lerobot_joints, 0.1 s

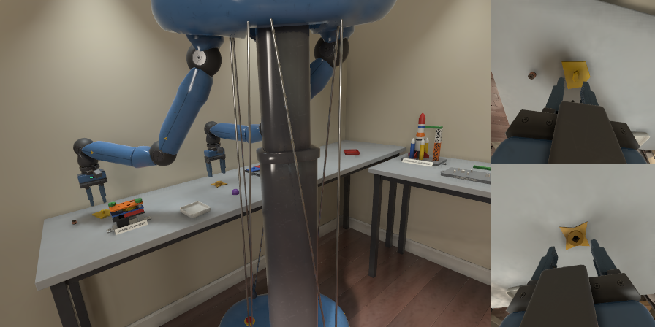R joints -52 37 59 0 -96 20, 427 233 67, 0 0 -100, 53 -85 0, 66. L joints 76 27 76 0 -103 -46, 199 716 66, 0 0 -100, 50 -86 0, 34. Torso joints 699. Base. Camera -837 178 445, 96 -7 -26, -10 -99 -8
{"right_j1.pos": -52.1, "right_j2.pos": 36.7, "right_j3.pos": 59.3, "right_j4.pos": 0.0, "right_j5.pos": -95.8, "right_j6.pos": 20.4, "right_grip.pos": 71, "left_j1.pos": 76.5, "left_j2.pos": 26.6, "left_j3.pos": 76.3, "left_j4.pos": 0.1, "left_j5.pos": -103.1, "left_j6.pos": -46.3, "left_grip.pos": 36, "t1.pos": 699.1, "forward.pos": 0.0, "left.pos": 0.0, "turn_left.pos": 0.0}

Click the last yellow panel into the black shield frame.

{"right_j1.pos": -52.1, "right_j2.pos": 36.6, "right_j3.pos": 59.3, "right_j4.pos": 0.0, "right_j5.pos": -95.8, "right_j6.pos": 20.4, "right_grip.pos": 71, "left_j1.pos": 76.5, "left_j2.pos": 26.6, "left_j3.pos": 76.3, "left_j4.pos": 0.1, "left_j5.pos": -103.0, "left_j6.pos": -46.3, "left_grip.pos": 36, "t1.pos": 699.1, "forward.pos": 0.7, "left.pos": -1.0, "turn_left.pos": 0.0}
